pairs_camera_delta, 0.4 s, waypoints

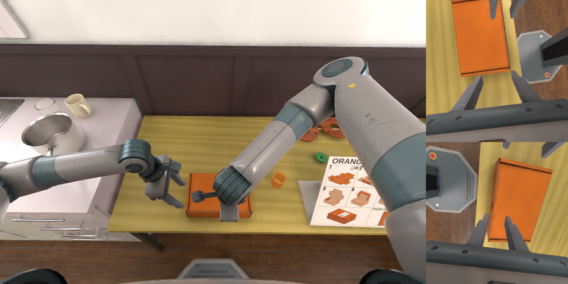R 44 220 653, 0 47 88, 2 -88 47, 40. L -117 187 674, 31 59 75, -1 79 -61, 72. Base. Head 0 52. Camera 1584, 0 -61 -79

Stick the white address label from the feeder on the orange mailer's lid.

R: position x=+4 y=+2 z=-4 rotation rx=+0.3 ry=-0.2 rz=+0.2 | L: position x=+4 y=+2 z=-4 rotation rx=+0.3 ry=-0.1 rz=+0.1 | base forward=-66 left=-56 turn_left=-0.2 | head pan=+0.4 tilt=-0.1
